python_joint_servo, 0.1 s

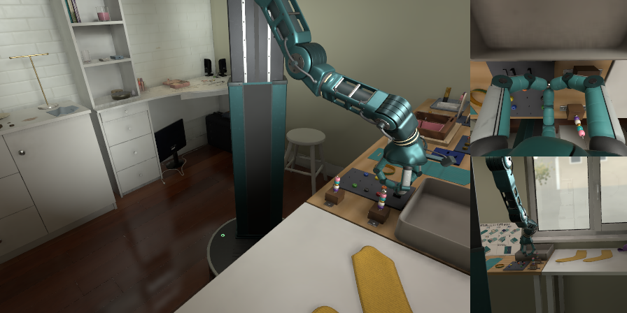R joints -45 27 49 41 -62 102, 363 373 54, 0 0 -100, 31 -95 0, 8, tips 0 -12 136, 10 6 137, -11 6 137. Torso joints 816. Base. Camera 1019 -12 501, -89 -7 -45, -6 100 -5
arm.servo_j([-0.785, 0.471, 0.854, 0.709, -1.082, 1.772])
arm.gripper.move(0.008)
arm.move_thumb(0.000, -0.012, 0.136)
arm.move_index(0.010, 0.006, 0.137)
arm.move_middle(-0.011, 0.006, 0.137)
torso.move(0.816)
base.move(0.000, 0.000, 0.000)

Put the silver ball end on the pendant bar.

arm.servo_j([-0.785, 0.488, 0.792, 0.724, -1.049, 1.740])
arm.gripper.move(0.000)
arm.move_thumb(0.000, -0.009, 0.134)
arm.move_index(0.006, 0.003, 0.133)
arm.move_middle(-0.006, 0.003, 0.133)
torso.move(0.837)
